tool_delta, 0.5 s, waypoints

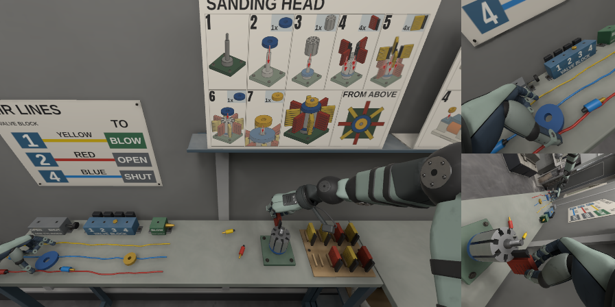R 151 528 417, -3 93 38, -100 -4 2, 11, tips 13 25 105, 21 48 106, 5 49 106, -9 36 47. L -587 622 329, 41 91 1, 0 1 -100, 50, tips 12 3 105, 13 -82 106, 5 -36 62, -8 -33 55. Base. Head 0 35. Camera 654, 0 58 82, 100 0 0

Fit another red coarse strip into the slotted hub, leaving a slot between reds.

R510448459501507499510t500498500i499508499m500506500r500498507 L500500500t500500500i500500500m500500499r500500500 B500500500
